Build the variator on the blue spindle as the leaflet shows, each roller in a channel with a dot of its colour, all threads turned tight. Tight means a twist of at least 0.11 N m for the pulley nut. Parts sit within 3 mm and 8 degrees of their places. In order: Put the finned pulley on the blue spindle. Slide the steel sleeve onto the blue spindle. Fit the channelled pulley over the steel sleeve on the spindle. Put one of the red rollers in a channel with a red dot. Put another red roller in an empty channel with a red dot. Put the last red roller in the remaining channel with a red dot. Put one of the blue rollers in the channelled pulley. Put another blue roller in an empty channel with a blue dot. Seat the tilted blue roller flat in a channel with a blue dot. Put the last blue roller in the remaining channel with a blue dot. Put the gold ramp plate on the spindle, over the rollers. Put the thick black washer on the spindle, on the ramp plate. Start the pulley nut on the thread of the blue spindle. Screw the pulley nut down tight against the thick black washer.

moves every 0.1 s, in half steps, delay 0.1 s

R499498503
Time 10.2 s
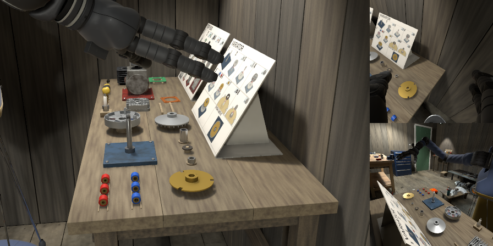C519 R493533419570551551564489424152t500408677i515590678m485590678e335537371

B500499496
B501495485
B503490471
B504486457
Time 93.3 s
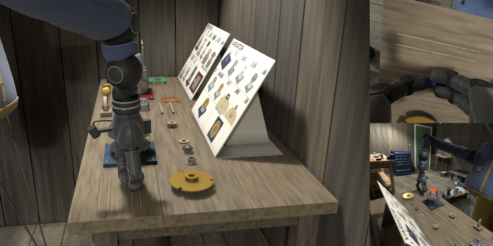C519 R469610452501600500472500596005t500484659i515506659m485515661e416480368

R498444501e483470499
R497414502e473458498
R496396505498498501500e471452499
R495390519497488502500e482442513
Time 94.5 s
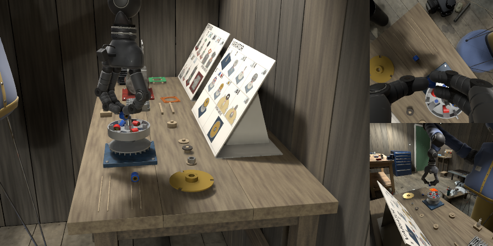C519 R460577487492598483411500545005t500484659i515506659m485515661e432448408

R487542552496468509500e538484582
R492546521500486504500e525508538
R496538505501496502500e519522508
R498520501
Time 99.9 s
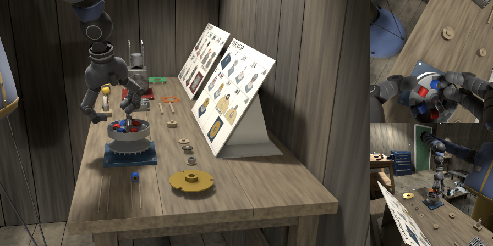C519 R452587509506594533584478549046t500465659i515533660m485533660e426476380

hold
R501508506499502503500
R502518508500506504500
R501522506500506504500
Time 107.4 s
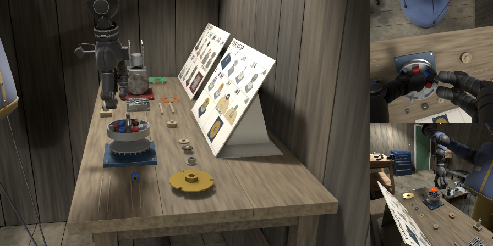C519 R454577507503599516493484598020t500478658i515520659m485520659e428457393

R503496501480422486500t500502501i500499501m500500501
R503498501481422488500t500502500i500499500m500499500e513468546
R503498498480422491500t500501501m500500501
R502496499479422492500
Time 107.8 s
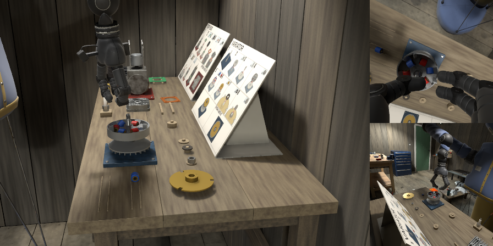C519 R455577506506600506440499580018t500479658i515519660m485519660e431450403

R502500499478422494500e512472551
R503500501479422496500
R503500501478422499500
R502500499478422502500e511474554
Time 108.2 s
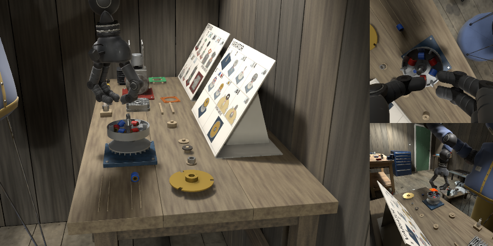C519 R456577505508600495407509535018t500479659i515519660m485519660e433444414

R503502498476422503500
R503504501477422504500
R503508501476422507500e513482557
R502512499477426509500e514484559
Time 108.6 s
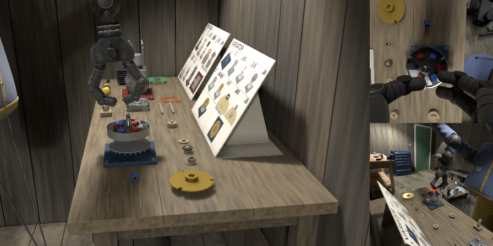C519 R457578504510598484403506478018t500479659i515519660m485519660e436439426

R500528500481442507500
R500544500487462505500
R500548500
R501536502498494501500
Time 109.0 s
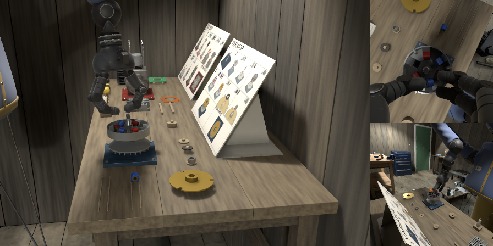C519 R457586504511597478414498449018t500479659i515519660m485519660e441441434

R497518502
R497504502
hold
hold
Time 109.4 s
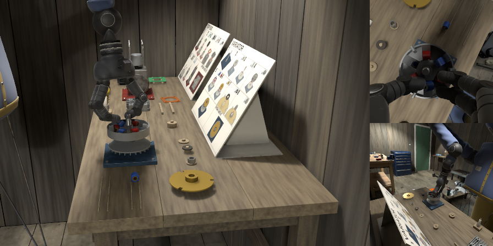C519 R457589504511597478414498449018t500479659i515519660m485519660e442443435

R499504503499504498500
R500508504
R500508504499504498500
R499506503
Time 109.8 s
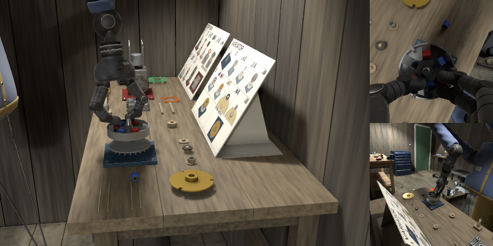C519 R458591504512597477413499451018t500479659i515519660m485519660e444444436

R497506502
R497504502
R499502503
Rm500501500
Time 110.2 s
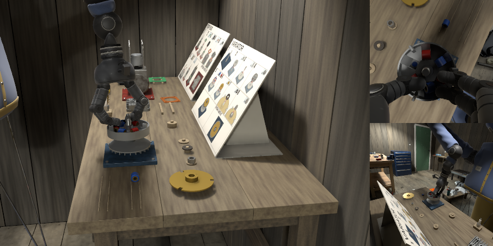C519 R458592504512597477413499451017t500479659i515519660m485518660e444445436

hold
R497500502
Rm500501501
Rm500502501
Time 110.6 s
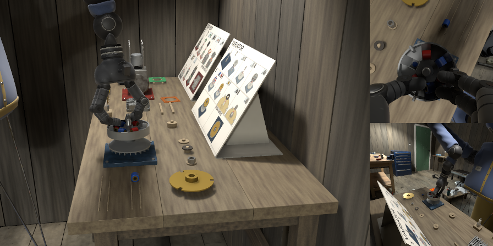C519 R458592504512597477413499451017t500479658i515519660m485518659e444445436

Rt500504500i500496500m500497501
Rt500505500i500495500m500496501
Ri500495500m500496500
Rt500499500i500495500m500500499
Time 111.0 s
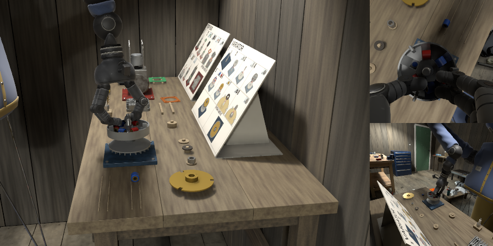C519 R458592504512597477413499451012t500482659i515515660m485517661e444445436

Ri500495500m500500499
Ri500495500
Ri500495500
Rt500501500i500500499
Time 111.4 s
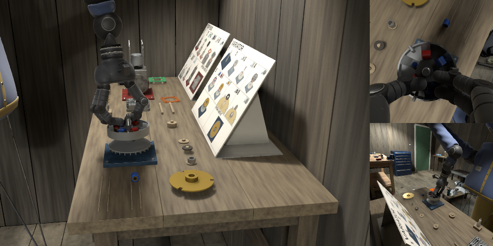C519 R458592504512597477413499451010t500481658i515510660m485516660e444445436

Rt500503499i500500499m500499500
hold
Rt500503499i500499500m500498500
hold
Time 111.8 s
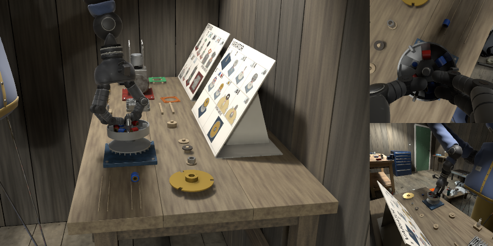C519 R458592504512597477413499451009t500481658i515510659m485517660e444445437

hold
R499498503494500506500
R499498503491500512500
R500496504487500517500e509500539
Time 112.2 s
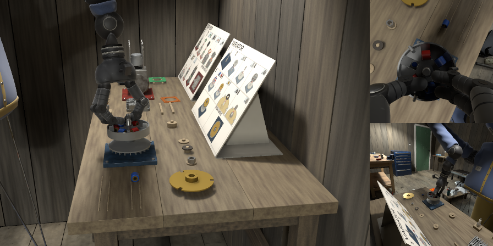C519 R458592504508596474413494451009t500482658i515509659m485517661e445445439

R502496503485500518500m500496498
R500496504484500519500
R500498504485500521500i500499500
R502498503483500522500t500502500e509490574
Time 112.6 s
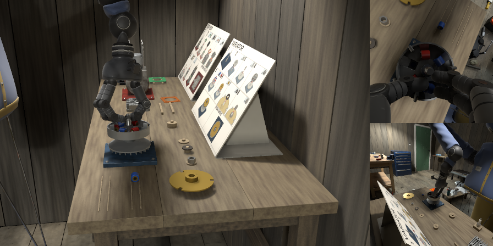C519 R458591505495594465415477452005t500484657i515509659m485514659e447445449

R501498502482500520500m500499500e500476589
R499498503487500513500
R498500501494500506500i500498499m500499500
Rt500501501i500497499
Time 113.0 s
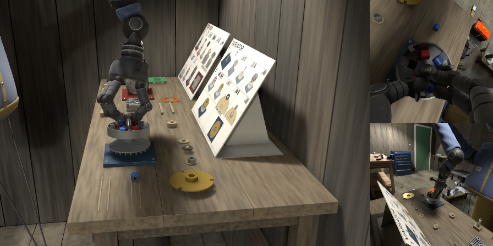C519 R458590505486590458418466455003t500486657i515509660m485513659e447442460

hold
hold
hold
hold
